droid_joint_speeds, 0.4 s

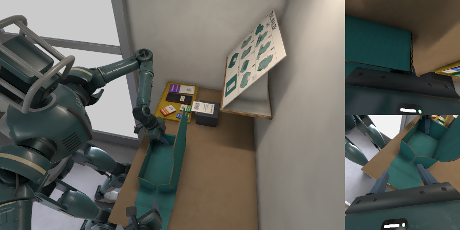R joints 61 61 -57 94 -52 86 -105, 426 -216 896, -22 75 -62, 76 53 37, 77. L joints 99 43 -112 128 -127 71 -89, 445 137 824, 52 -3 -85, 6 100 0, 10. Torso joints 282. Base. Camera 565 -461 1637, -10 69 -72, 99 15 0

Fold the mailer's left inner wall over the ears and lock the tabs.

[0.39, -0.33, -0.26, 0.40, -1.11, 0.35, -0.39, 0.27, -0.03, 0.16, -0.06, 0.00, -0.07, -0.09, -0.11, 0.92, 0.000, 0.000, 0.000, 0.000]
